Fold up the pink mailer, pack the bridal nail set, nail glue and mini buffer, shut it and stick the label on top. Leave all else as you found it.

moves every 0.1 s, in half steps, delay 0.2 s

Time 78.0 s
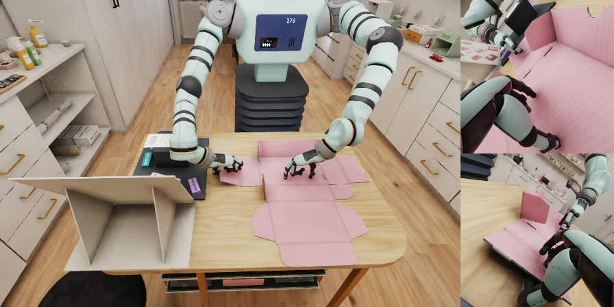C540 R498641397513597520599486504028t513511591i513568591m506536562e460594454 L554639390501600500600499507047t510499604i512417604m505463562e609550436

R510490499497500554500 Lt502490500
R510486499499502558500e516482479 Li501513502
R512486499499502558500t500503500i500497500 Li501514502
R514488499497500556500t501509500i501492501
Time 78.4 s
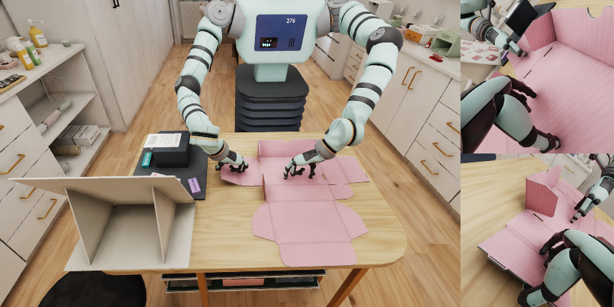C540 R498640397475595519597525504028t513511591i513568591m506536562e461591452 L554639390501600500600499507047t510499604i513417604m505463562e609550436

R516488499498500546500t501513500i501488501 Li501515502
R522480500501500508500t501507500i500499500
R528472500503498470500t500501499i500500499m500500499 Li501515501
R528474500502498452500t500500498i500502498m500500498 Li501515501
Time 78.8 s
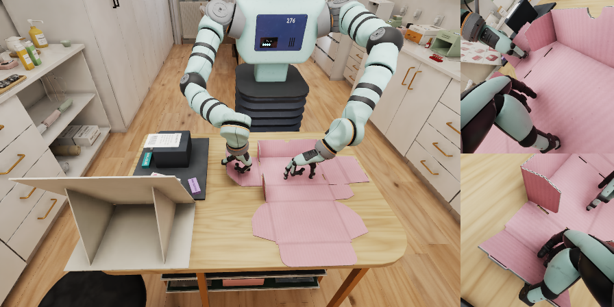C540 R501636397450584518586551503017t513518592i514559592m506536562e466587447 L554639390501600500600500507047t511500604i513418604m505463562e609550436

R528478500502500450500t501505498i501495498m500500497 Li501516501
R524482500502500454500t501507498i501494498
R520488500501500462500t501508498i501494499m500500498
R506496501502500476500t501508498i501495499m500500498
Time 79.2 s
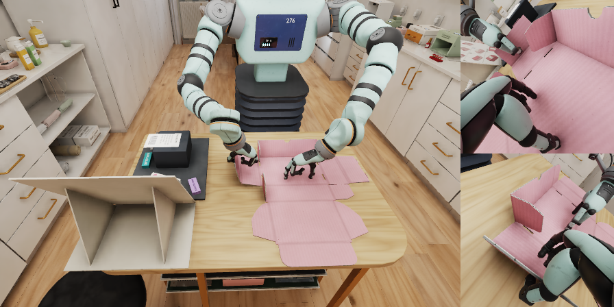C540 R507631397481596519598519504017t514518590i514558590m506537560e463590450 L554639390500600500600500507046t511500604i512419604m505463562e609550436

R494500499501500488500t501508498i501496499m500500498
Rt501508499i501496500m500500498
Rt501508498i501496499
Rt501508498i500495499 Li502515501
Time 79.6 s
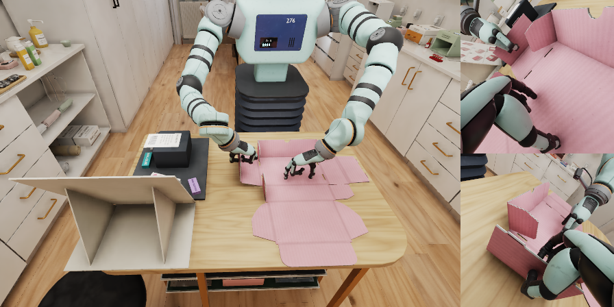C540 R508631397492598519600507504008t514524589i516552589m506537558e461591452 L554639390500600500600500507046t511499604i512419604m505463562e609550436

Rt501509498i500495499 Lt502490500
Rt501510497i500495499m500500499
R504498500t502512496i501495499
Rt502513495i501495499
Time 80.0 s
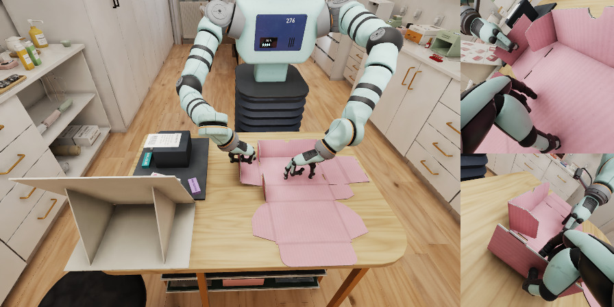C540 R507631397492598519600508504003t514526590i516547588m506537557e461591452 L554639390500600499600500507046t511500604i513420604m505463562e609550436

Rt502514495i501495499
Rt502514494i501496499m500499498
Rt502514494i500497499 Li501514501
Rt502515493i500498499
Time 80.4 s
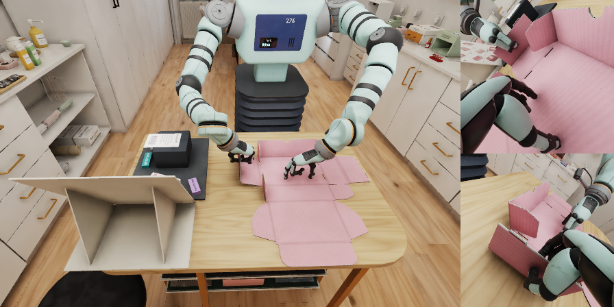C540 R507631397491598519600508504000t514527590i517541587m505539557e461591452 L553639390500600499600500507046t511500604i513420604m505463562e609550436

Ri500498499
Rt502515492
R508502499502500502500t503516492m500499498
R512512499500500522500t503516491i501497498
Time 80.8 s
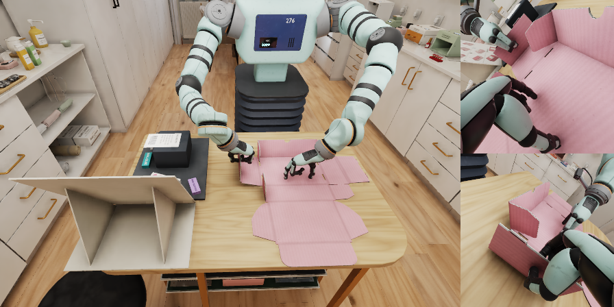C540 R507631398491598519600508504000t514528590i517540587m505539557e461591452 L553639390500600500600500507045t511500604i513420604m505463562e609550436

R518516500499500538500t503517491i501496498
R516488499498500520500i501495497
R514456501501502494500t502518490 Li501513501
R522444502501502488500i501495496
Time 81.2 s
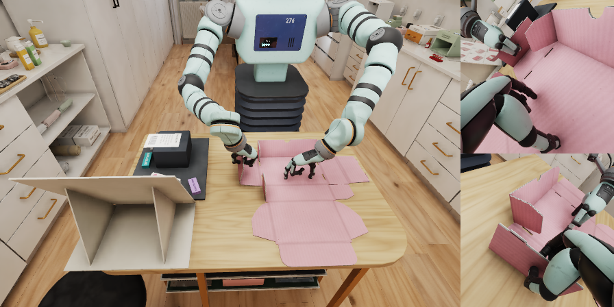C540 R508632397474595519597526504000t514528590i517540587m505539556e464589449 L554639390500600500600500507045t511499603i513420604m505463562e609550436

R532446501501500494500t503521488i502492495m500499498
R544454502500500502500t503522487i502489493e519484484
R546464502500500504500t503517491i502491495m500500499 Li501513502
R518482500500500496500t501505497i501496498
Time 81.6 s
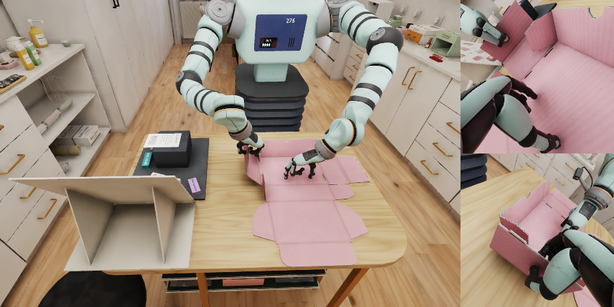C540 R515620398476595519597523504000t514530591i517542588m505539556e464585446 L554639390500600500600500507045t511499603i513420604m505463562e609550436

R488498499501500486500t500499499i500500499m500500501
R474504498502500480500t500498499i500501499m500499500 Li501513501
R472506500502500480500t500497499i500502499
R472510500502500482500i500503499
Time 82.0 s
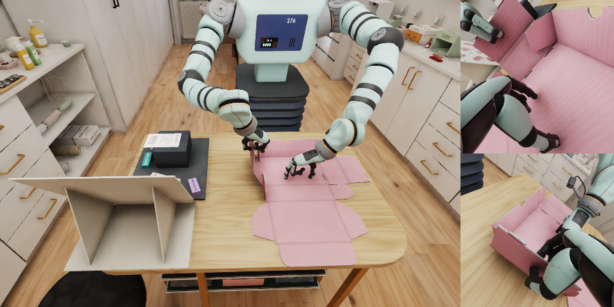C540 R514620398485597520599515504000t514528591i517542588m505539556e463586447 L554639390500600500600500507044t511498603i513419605m505463562e609550436

R474512498500500482500t501496499i500504500m500501500
R478514496500500482500m500501500
R478510498501500484500t500497500i499503501
R480486498t499495501i498509503m500498503 Lt502492500
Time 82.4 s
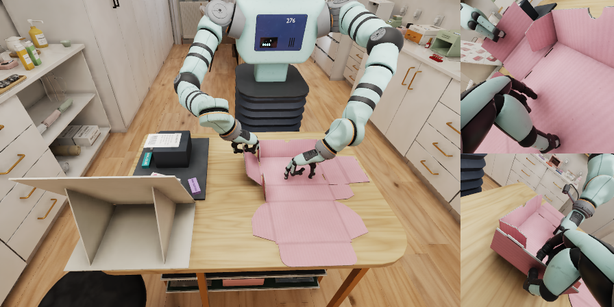C540 R509622398499598520600500504005t514524590i517546587m505539556e460589451 L554639390500600500600500507045t511499603i513420605m505463562e609550436

R486460499500500498500t500497501i498508503m500499503
R500450500500500498500t499493501i498513503m500499503 Li501513500
R514452499t498489500i498515501m500500502
R538456499501500494500t498491501m500499503 Li501512500
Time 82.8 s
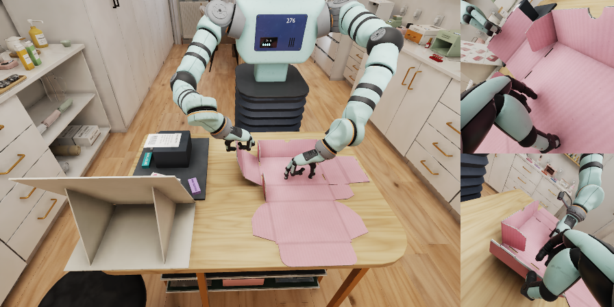C540 R506616398503598520600496504014t514520591i515555590m505538558e456587451 L554639390500600500600500507045t511499603i513420605m505463562e609550436

R560462501501500490500t499494499i499508500m500499503
R572464502501500488500e537502485
R570466500501500488500t501500499e539504485 Li501511501
R542478500501500492500
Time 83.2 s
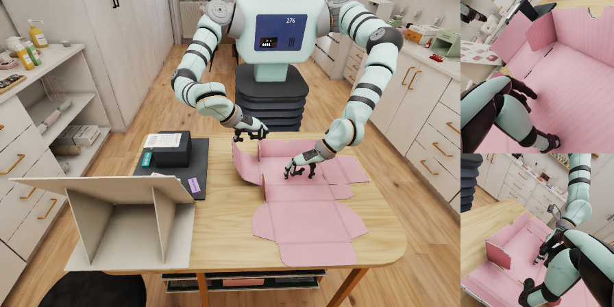C540 R518607398510597520599489504028t512511591i513567591m505537562e461585448 L554639390500600500600500507044t511499603i513420604m505463562e609550436

R514492499 Li501511502
hold
hold
hold
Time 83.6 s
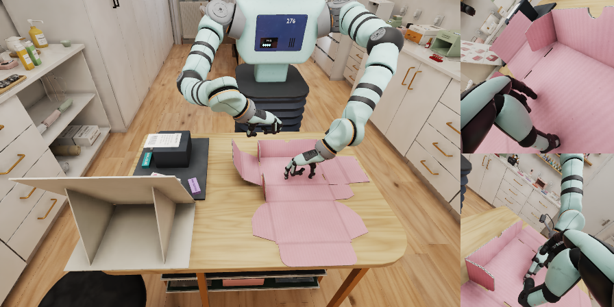C540 R523604398513597520599486504028t513511590i513568591m505537562e464585447 L554639390500600499600500507044t511498603i513420604m505463562e609550436

Rt501496504i499506503m500500505 Lt502493501i501510501
R500500500t501486509i500520505m499510521
Rt501473509i503534502m498539535
Rt499465499i504533497m498566526
Rt499470491i505522495m499565509 Li501509501
